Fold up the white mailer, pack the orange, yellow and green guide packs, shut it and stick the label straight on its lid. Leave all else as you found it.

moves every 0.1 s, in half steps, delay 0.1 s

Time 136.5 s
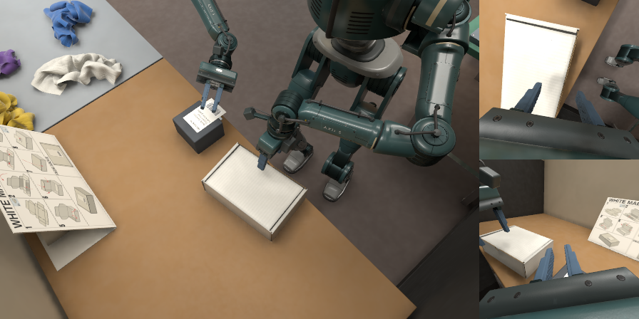C563 R463713398480517404407467514022e445670511 L505725365481598493561518577066e587672344

R500466500e500464500 L500464500e500464500
R500464500e500462500 L500464500e500462500
R500462500e500462500 L500462500e500462500
R500462500e500462500 L500462500e500462500
R500464500e500464500 L500464500e500464500
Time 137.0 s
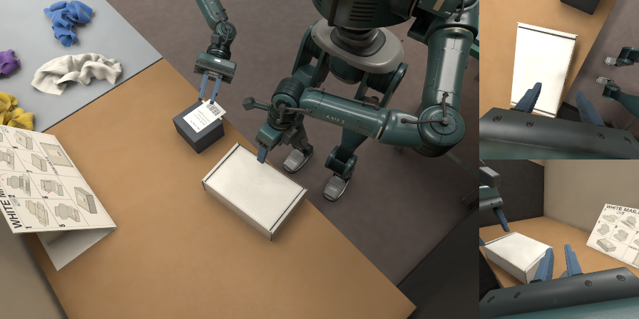C563 R463703398480517404407467514022e445660511 L505715365481598493561518577066e587662344

R500468500e500464498 L500468500e500464500
R500476500e499466494 L500476500e500468502
R500488500
hold
hold
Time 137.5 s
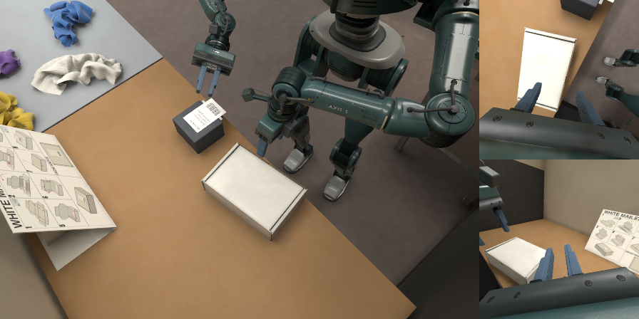C563 R463696398480517404407467514022e445652510 L505707365481598493561518577066e587653344

hold
hold
R493508529503502519500 L526498478
R487518561507506538506 L553498457
R491534584513510549500 L574498443
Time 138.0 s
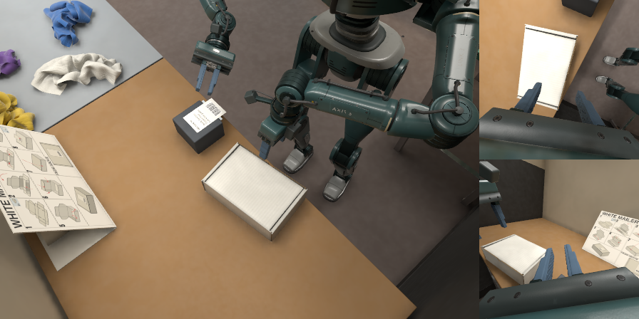C563 R462697402477517404410459514022e445652512 L509708362481598492561518577066e589654343

R499550591514510554500 L581498438
R508566589516512554500 L576498439
R517574585519512552500 L564498449
R526580570521512551500 L538498470
R530588558523512553500 L514500488
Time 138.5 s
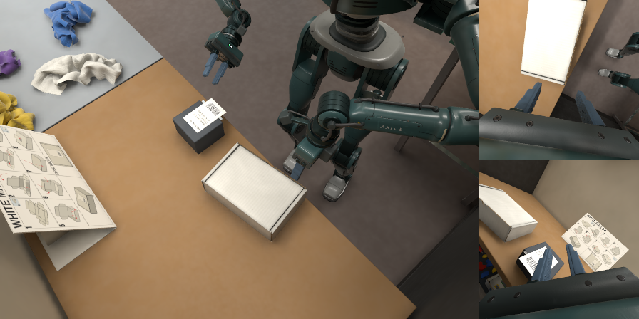C563 R464712424460516410441420512028e449655520 L527707347481598493561518577066e611652341

R530586534525514551500
R528578511529514550500
R525562486528512546500
R518546471525510539500
R508524477516506521500
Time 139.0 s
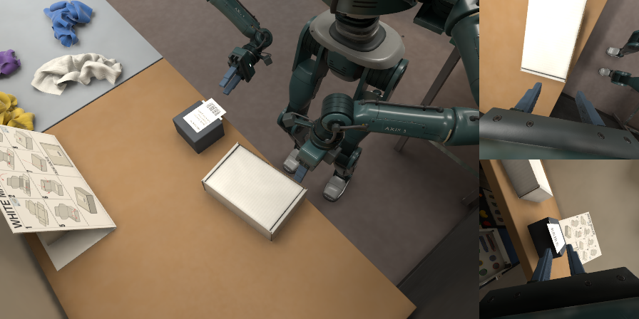C563 R471732429444515419482402494028e452676506 L528707346481598493561518577066e613652341

R504508491507502507500
hold
hold
R486500485
R477502469
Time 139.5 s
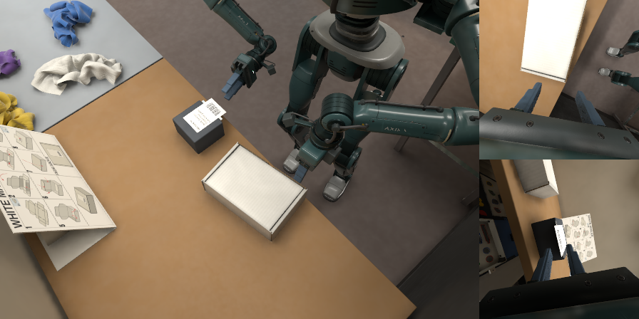C563 R472734426441515420489401490028e454680502 L528707346481598493561518577066e613652341

R472502462
R474502465
R477500469
R482500476e495494485
R490500486
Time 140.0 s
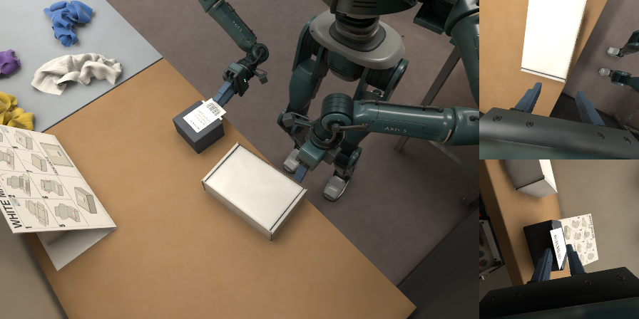C563 R465734418441515420489401490028e452679499 L528707346481598493561518577066e613652341

hold
hold
R502500502500500500472
hold
R500500500
hold
